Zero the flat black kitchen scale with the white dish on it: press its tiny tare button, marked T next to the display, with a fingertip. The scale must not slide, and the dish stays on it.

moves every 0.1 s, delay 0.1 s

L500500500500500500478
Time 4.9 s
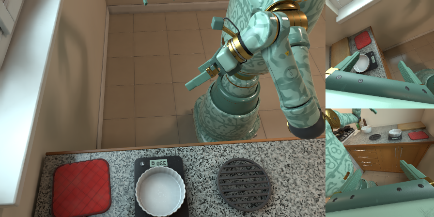C558 R502662477528544415406495466110e531673568 L524642364433574497540540583110e599654335

L496503496501497500500
L489508490503494500477
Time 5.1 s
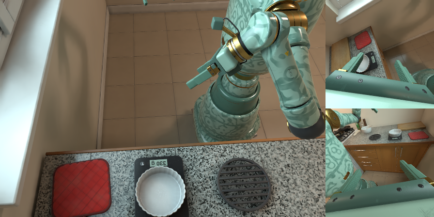C558 R502662477528544415406495466110e531673568 L523642363433574496538539583088e599655335

L481514485504490501500
L475519480505486501478
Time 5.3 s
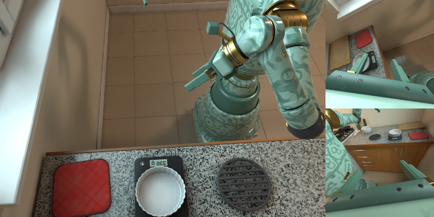C558 R502662476528544415406495466110e531673568 L519645360433574494533537587066e599656335

L472523477506484501500
L472524477507484501478
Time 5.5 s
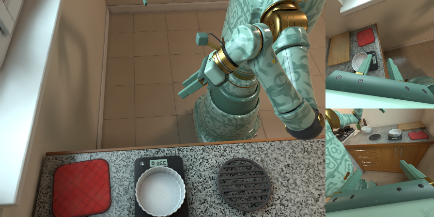C558 R502662476528544415406495466110e531673568 L513650355434574489522533592044e598656335

R501499500 L474525478506484502500
L475527478506483502478
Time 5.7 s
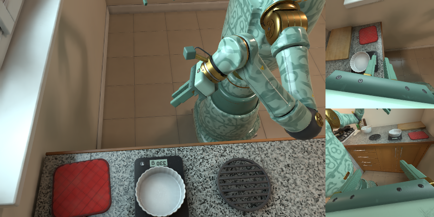C558 R502662476528544415406495466110e531673568 L507656350435574485511528595022e597656335

L476530480506483501500
L478532481506484501500
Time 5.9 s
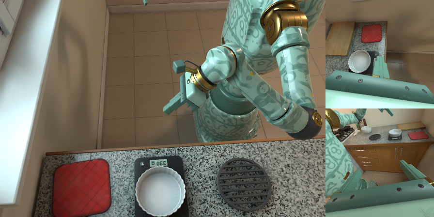C558 R502662476528544415406495466110e531673568 L501662346437575481498523597000e596655335

L481533483506484502500e495500500
L483535484506484502500e491508502
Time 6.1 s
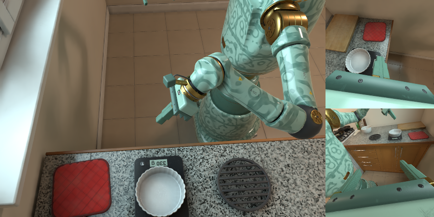C558 R502662476528544415406495466110e531673568 L497670342439576477486519597000e595654335

L485537486506484502500e488516504
L488540489507484502500e487525507
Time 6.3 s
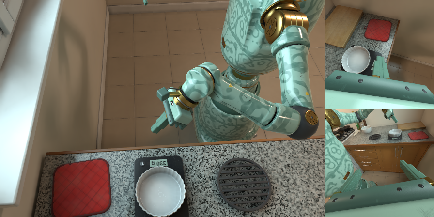C558 R502662476528544415406495466110e531673568 L494678339441576473475514596000e593657336

L491541492507484501500
L495542493506484501500
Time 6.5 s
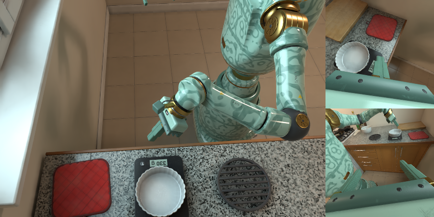C558 R502662476528544415406495466110e531673568 L491687337444578471463509593000e590663338

L498540496505485501500
L500535498505486501500
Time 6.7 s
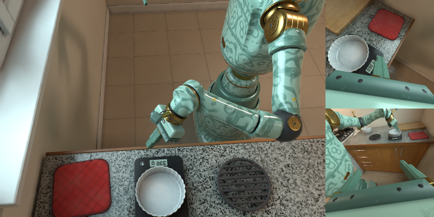C558 R502662476528544415406495466110e531673568 L491696336447579468453505588000e589668339

L501527499504489501500
L502520500503493501500e499513506
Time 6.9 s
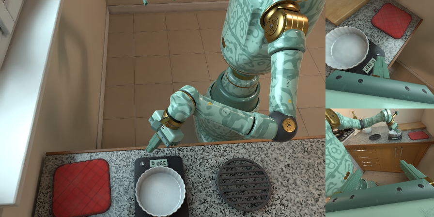C558 R502662476528544415406495466110e531673568 L491702335450579466446501584000e588671341

L502512501502496500500e500510505
hold
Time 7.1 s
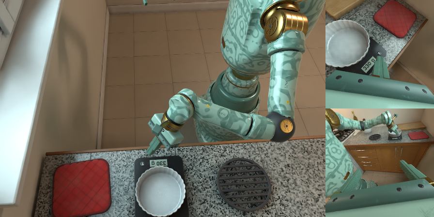C558 R502662476528544415406495466110e531673568 L491705336451580466443500582000e588673342

L500500500
hold
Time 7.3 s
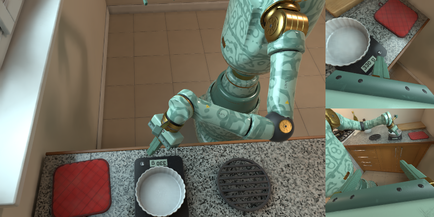C558 R502662476528544415406495466110e531673568 L491705336451580466443500582000e588674342

hold
L496503496
L488508491
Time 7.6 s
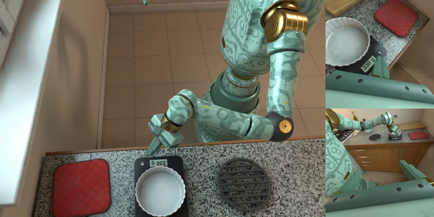C558 R502662476528544415406495466110e531673568 L491705335451580466443500582000e588674343

L483513490
L483516490
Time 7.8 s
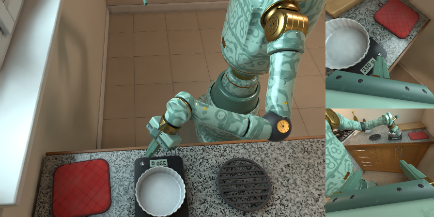C558 R502662476528544415406495466110e531673568 L487708333451580466443500582000e584676344

L488516492
L494514495
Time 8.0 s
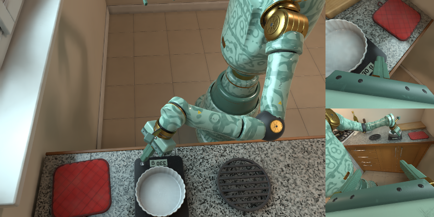C558 R502662476528544415406495466110e531673568 L484711331451580466443500582000e582678346

L498512498
L500508500
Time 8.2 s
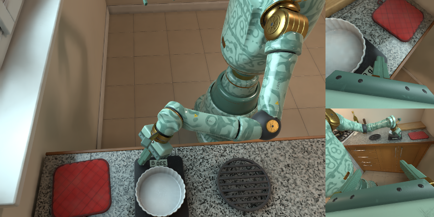C558 R502662476528544415406495466110e531673568 L483714330451580466443500582000e581679347

L501505500
L501505500
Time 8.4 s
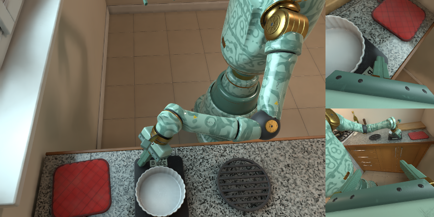C558 R502662476528544415406495466110e531673568 L483716330451580465443500582000e582680347

hold
hold
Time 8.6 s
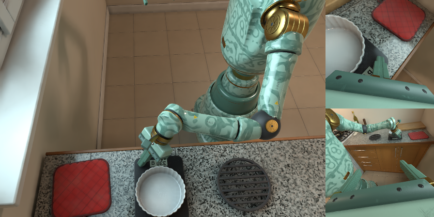C558 R502662477528544415406495466110e531673568 L483716330450579465443500582000e582680347

L501503501
L501493501
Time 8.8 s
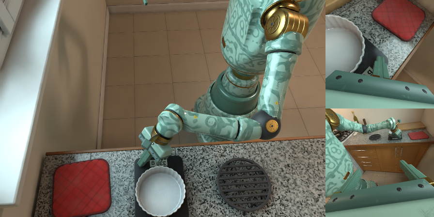C558 R502662477528544415406495466110e531673568 L483716330450579465443500582000e582680347

L502480502500500499528
L506463504500500500500
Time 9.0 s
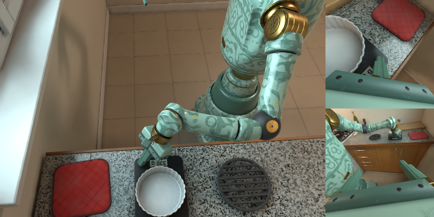C558 R502662476529544415406495466110e531673568 L483712330451580465443500582012e582678346

L510454507500500500540e503484491
L514451510500500500527e504482490
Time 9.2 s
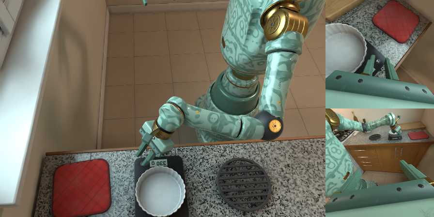C558 R502662476529544415406495466110e531673568 L485702332451580465443500582053e583674344

L516454512501500500530
L518459513
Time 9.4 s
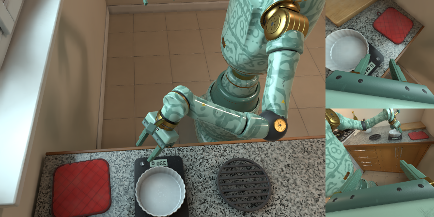C558 R502662476529544415406495466110e531673568 L488693334450580465443500582083e584670341

L518465512500500500527
L516473511
